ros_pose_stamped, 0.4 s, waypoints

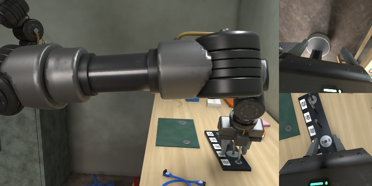R 443 -706 25, 50 4 -87, 9 -100 0, 47. L 455 -51 144, 0 0 -100, 0 -100 0, 110. Camera -375 -604 399, 94 21 -26, 22 -97 1
right_pose: {position: {x: 0.4429, y: -0.7058, z: 0.0254}, orientation: {x: -0.965, y: -0.043, z: -0.259, w: 0.011}}
right_gripper: {position: 0.0471}
left_pose: {position: {x: 0.4547, y: -0.0514, z: 0.1438}, orientation: {x: -1.000, y: 0.000, z: 0.000, w: 0.001}}
left_gripper: {position: 0.1100}

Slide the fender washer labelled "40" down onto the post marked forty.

right_pose: {position: {x: 0.4423, y: -0.7057, z: 0.0242}, orientation: {x: -0.966, y: -0.044, z: -0.256, w: 0.010}}
right_gripper: {position: 0.0290}
left_pose: {position: {x: 0.4547, y: -0.0514, z: 0.1436}, orientation: {x: -1.000, y: 0.000, z: 0.000, w: 0.000}}
